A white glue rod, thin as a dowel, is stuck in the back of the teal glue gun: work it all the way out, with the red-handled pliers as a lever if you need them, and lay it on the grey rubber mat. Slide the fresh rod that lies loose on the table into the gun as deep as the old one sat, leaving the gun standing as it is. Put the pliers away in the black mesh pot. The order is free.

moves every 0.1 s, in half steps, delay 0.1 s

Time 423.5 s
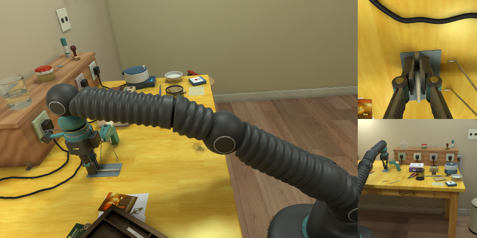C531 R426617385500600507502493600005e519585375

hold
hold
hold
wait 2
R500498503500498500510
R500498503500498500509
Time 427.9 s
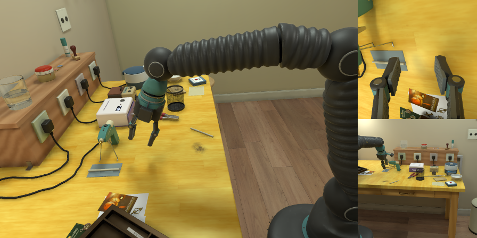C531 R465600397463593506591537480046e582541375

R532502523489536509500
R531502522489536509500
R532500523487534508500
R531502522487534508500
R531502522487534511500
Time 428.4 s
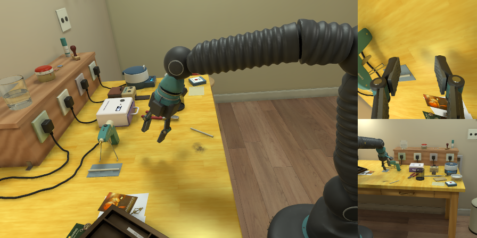C531 R473600403458591508576540449046e591539374

R532504523487534511500
R532502523486534509500
R531504522486534509500
R531504522487534511500
R531506522487534511500
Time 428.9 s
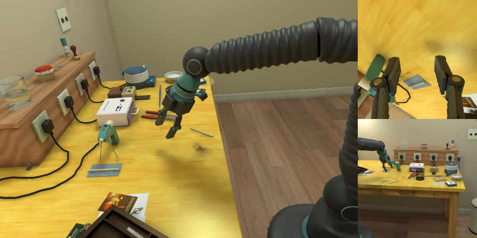C531 R481601409453587511552538424046e600539372

R532506523486534509500
R532506523486534509500
R532506523486534509500
R531506522487534511500
R531508522486534512500
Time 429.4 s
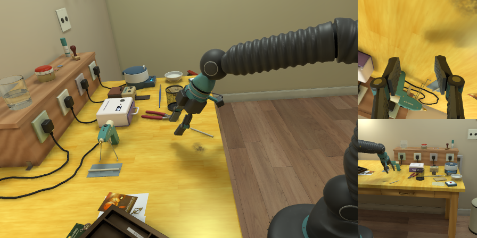C531 R489603415449585515522530407046e608538369

R531508522486532512500
R532508523485532511500
R531508522485534511500
R532510523486534512500
R531512522486532512500
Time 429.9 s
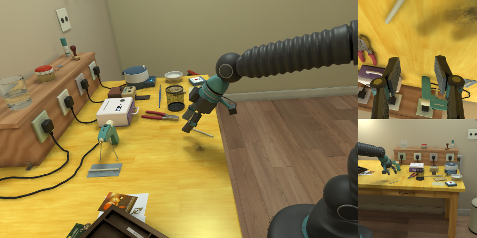C531 R498605421445581520490518402046e615539366

R532510523486532512500
R531510522486532512500
R529510521486530512500
R521508515490522510500
R515506511494516505500
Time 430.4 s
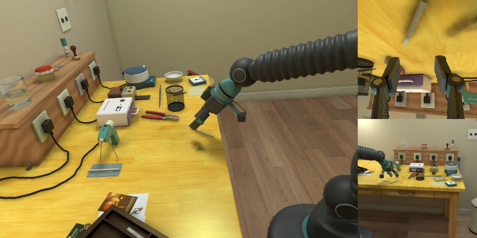C531 R505608427442577526462503407046e619540362

R508502506496508502500
hold
hold
hold
R497506500502500501472
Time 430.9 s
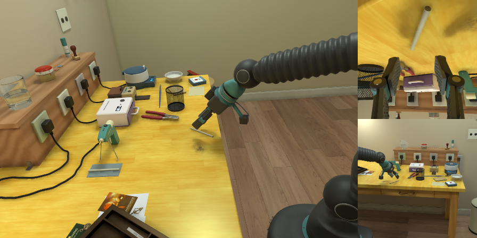C531 R507608428442577527458500409046e619540362

R495514504
R494524505500500500500
R493528507
R494530505
R495524504
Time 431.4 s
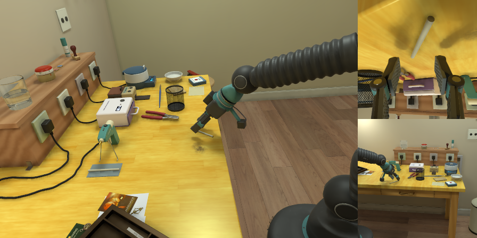C531 R505614429442577527458500409046e616539364

R498514503
R499506502
hold
R500502500
R500500500500500500482
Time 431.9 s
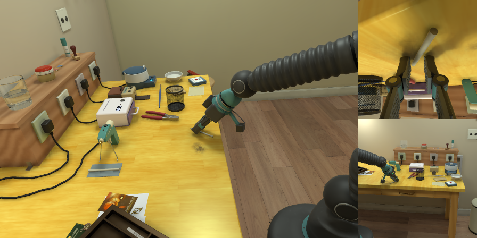C531 R505616429442577527458500409018e615539364

R500500500
hold
hold
hold
hold
R497488500500494500500
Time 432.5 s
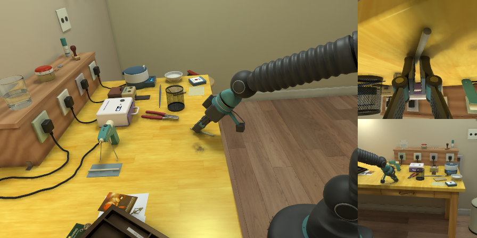C531 R505616429442577527458500409005e615539364

R492476501500488500500
R482462502501480498500
R474458501504472495500
R466464503505466494500
R462474505506464492500
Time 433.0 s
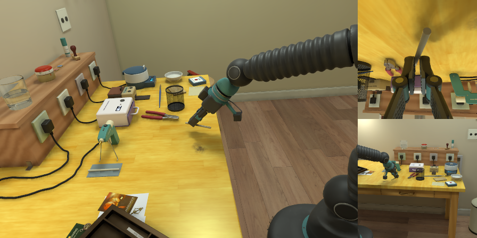C531 R500607430440578517477503403005e612539366

R459482505506462492500
R458482504506462492500
R458484504506462495500
R460484503508462496500
R462486505507462497500
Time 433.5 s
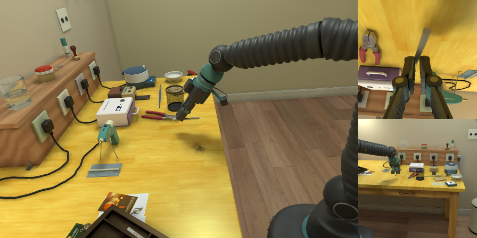C531 R489603431442581502511510401005e600539374

R462486505506462499500
R462488505504460501500
R463488503506460502500
R462488505506462502500
R463488503505462504500
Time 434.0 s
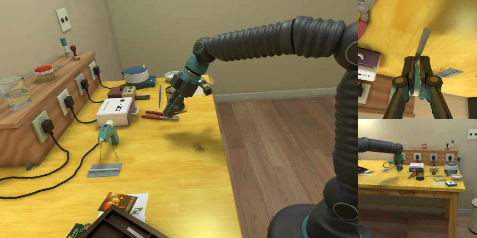C531 R479599432444582486545515412005e588541383

R463490503505462506500
R465490504505462506500
R465492504505462506500
R465492504506462509500
R466492503505462511500
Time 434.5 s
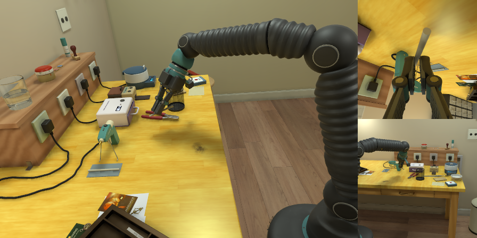C531 R470597433448580471571523434005e577545392

R466492503505462511500
R466494503505462511500
R466494503505462511500
R468494504505464514500
R468494504504464515500
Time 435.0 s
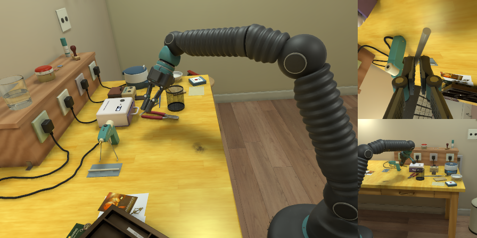C531 R461595434452577457587533462005e566551400

R468494504504464515500
R468496504504464515500
R468496504504464515500
R468496504503464517500
R469498502503466517500
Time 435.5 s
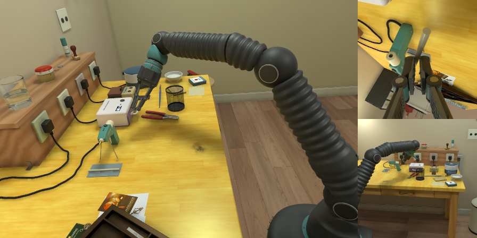C531 R452594435458573445589546493005e554561409

R469498502503466517500
R466500500503470517500
R461506496501476513500
R454510489501486508500
R450516484
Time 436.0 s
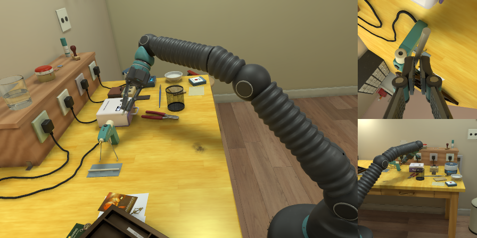C531 R443595434464569438581556515005e541574416

R458512482
R473510490499500502500
R486504495
hold
hold
